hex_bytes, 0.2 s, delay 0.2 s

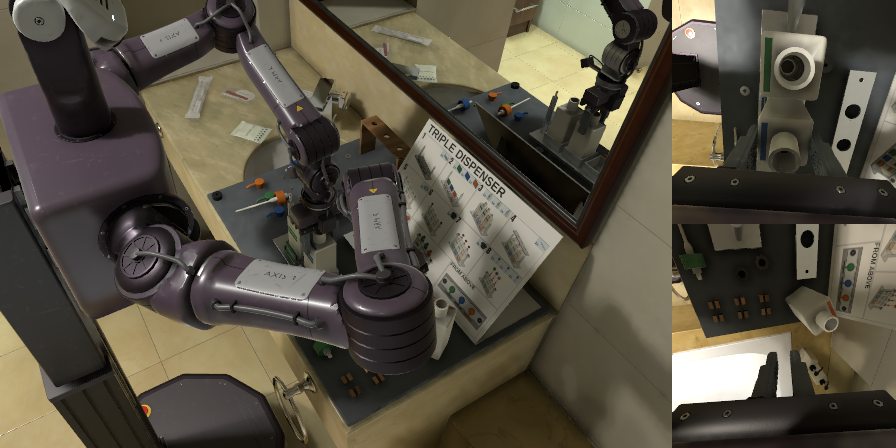R 131 851 588, 30 95 -5, 83 -24 51, 14. L -26 939 814, 1 100 0, 86 -1 51, 55. Base. Camera 1080, 1 73 68, 100 -1 0

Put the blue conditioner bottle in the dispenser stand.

800800800800800800DFB8007F97FD8008008005B1800800800
